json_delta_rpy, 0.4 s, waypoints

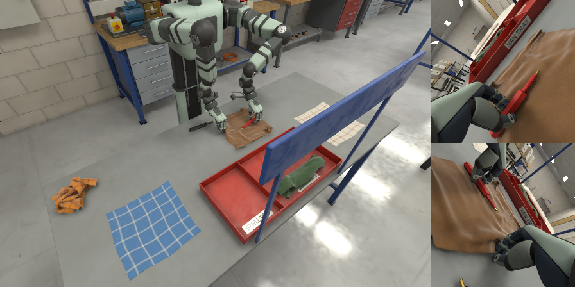R 395 -95 14, 2 -5 -100, 97 24 0, 5, tips 12 31 105, 18 48 106, 4 48 105, -11 48 102. L 448 85 17, 0 -1 -100, -100 -5 0, 16, tips 13 -24 105, 17 -53 106, 4 -52 106, -11 -49 102. Base. Camera 1082 -582 770, -58 39 -72, 57 82 -1

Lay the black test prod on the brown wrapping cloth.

{"right": {"position": {"x": -17.7, "y": -22.1, "z": -2.1}, "rotation": {"roll": -0.1, "pitch": 0.1, "yaw": 0.0}, "index": {"index_x": 0.0, "index_y": -0.9, "index_z": -0.5}, "middle": {"middle_x": 0.0, "middle_y": 0.6, "middle_z": -0.1}, "ring": {"ring_x": 0.0, "ring_y": -0.2, "ring_z": -0.1}}, "left": {"position": {"x": -1.0, "y": -0.3, "z": -2.9}, "rotation": {"roll": 0.0, "pitch": 0.2, "yaw": -0.1}, "grip": 0.01, "thumb": {"thumb_x": 0.8, "thumb_y": -7.8, "thumb_z": -1.9}, "index": {"index_x": 0.2, "index_y": 4.4, "index_z": -1.2}, "middle": {"middle_x": 0.2, "middle_y": 3.0, "middle_z": -1.0}, "ring": {"ring_x": 0.2, "ring_y": 1.2, "ring_z": -0.4}}, "base": {"forward": 0.2, "left": 0.0, "turn_left": 0.0}}
